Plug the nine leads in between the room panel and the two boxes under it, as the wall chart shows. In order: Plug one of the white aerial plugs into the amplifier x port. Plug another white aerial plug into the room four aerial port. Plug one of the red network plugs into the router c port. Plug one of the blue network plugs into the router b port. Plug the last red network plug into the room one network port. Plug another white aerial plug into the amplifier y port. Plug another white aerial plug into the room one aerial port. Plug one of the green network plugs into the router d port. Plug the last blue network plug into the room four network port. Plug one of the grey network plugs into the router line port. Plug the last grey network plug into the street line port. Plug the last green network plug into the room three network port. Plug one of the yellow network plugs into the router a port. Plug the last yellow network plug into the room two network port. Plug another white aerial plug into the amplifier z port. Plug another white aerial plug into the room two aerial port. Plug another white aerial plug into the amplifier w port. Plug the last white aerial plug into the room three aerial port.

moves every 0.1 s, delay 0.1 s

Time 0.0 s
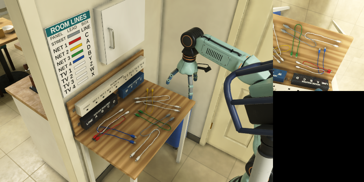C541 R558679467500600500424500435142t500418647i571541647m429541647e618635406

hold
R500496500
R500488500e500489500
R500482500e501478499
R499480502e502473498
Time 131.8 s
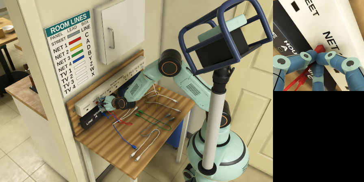C541 R443751512431550552531456584002t500489646i503502644m490505646e539650472

R500500500t500496499i507503501m499501499
Rt500489500i515508502m492506500
Rt500487501i517510503m489507501
Ri513508502m489506501
R501499500
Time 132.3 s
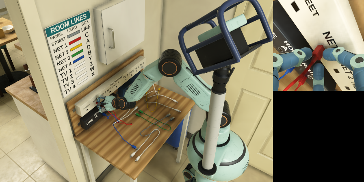C541 R443751512431550552531456584025t500478646i517510646m483510646e539650472

R504496498
R509492495500501500500m499501500
R516488492500504500500
R523484491499507500500
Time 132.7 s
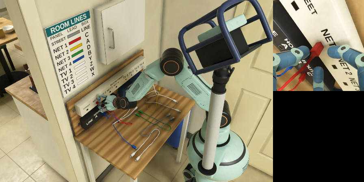C541 R446748511431550553533456584033t500476647i521512647m478512646e540648472

R530484495499512499500
R536487502499517499500
R535495508499519499500
R532503512498520499500
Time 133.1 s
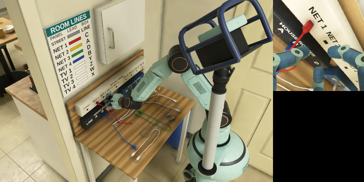C541 R460742510443551564548457577033t500476647i521512647m478512646e548641467

R526511511498519499500
R523517510498519499500
R519521509499519499500
R517522508499520500500
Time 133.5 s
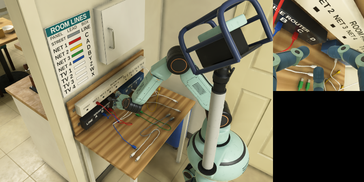C541 R472748515466554577569459559033t500476647i521512647m478512646e544644466

R515524507498520500500
R514524508498519500500
R513525509498519500500
R512525510498519500500
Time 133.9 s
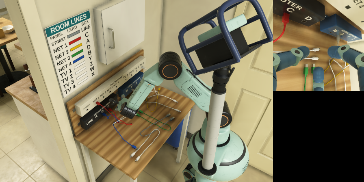C541 R479758519486555582582461541033t500476647i521512647m478512646e538649466

R511524512499519500500
R512524513499519501500
R511525514498518501500
R512526517498518501500
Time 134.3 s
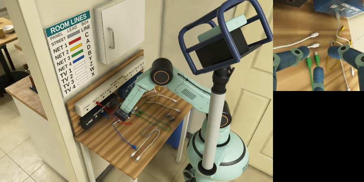C541 R485768524509557581591462516033t500476647i521512647m478512646e529660469

R512529521498518501500
R512529522499518501500
R512528521499515501500
R510525520499511501500
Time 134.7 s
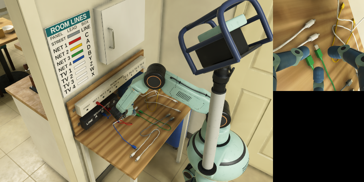C541 R491781533530559575593463492033t500476647i521512647m478512646e523672476

R508520517499506500500
R506514511500502500500
R503507505
hold
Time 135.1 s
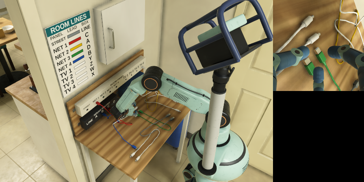C541 R494789539536560572592464484033t500476647i521512647m478512646e521680482

hold
R501503509500502500500
R502506518500504500500
R503507521500505500500
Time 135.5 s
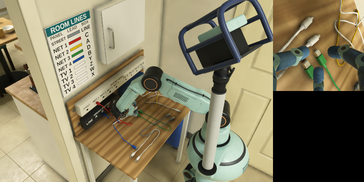C541 R495790541537560571592464483033t500476647i521512647m478512646e521681483

R502507520500504500500
R502507520500504500500
R502508519500504500500
R502510514
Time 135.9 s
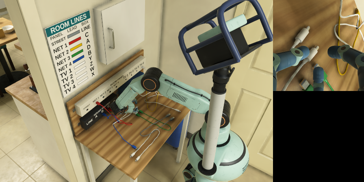C541 R496793550542560568590463476033t500476647i521512647m478512646e520686489

R502512507
R502509502
R502506499
R503503498
